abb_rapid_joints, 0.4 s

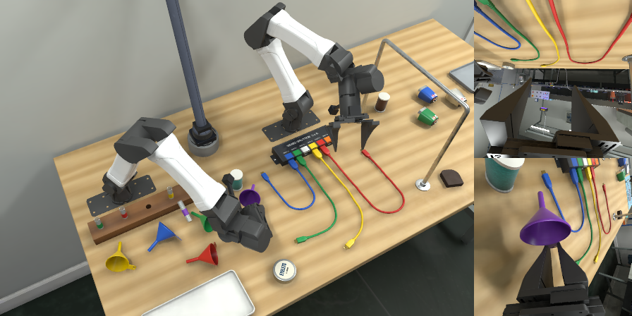R joints 31 27 104 31 46 47, 320 24 49, -17 71 -68, 22 70 68, 14. L joints -25 -38 139 40 56 -38, 298 330 123, 71 -29 -64, 42 91 5, 75. Camera 839 -320 1076, -54 29 -79, 47 88 0
T_ROB_R: MoveAbsJ [31.3,27.4,103.8,30.9,45.7,47.1], vmax, fine, tool0;
T_ROB_R: g_MoveTo 14.1;
T_ROB_L: MoveAbsJ [-24.8,-37.6,139.1,39.5,56.0,-38.5], vmax, fine, tool0;
T_ROB_L: g_MoveTo 75.0;

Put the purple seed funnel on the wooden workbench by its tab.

T_ROB_R: MoveAbsJ [31.3,27.4,103.9,29.9,45.6,47.2], vmax, fine, tool0;
T_ROB_R: g_MoveTo 4.1;
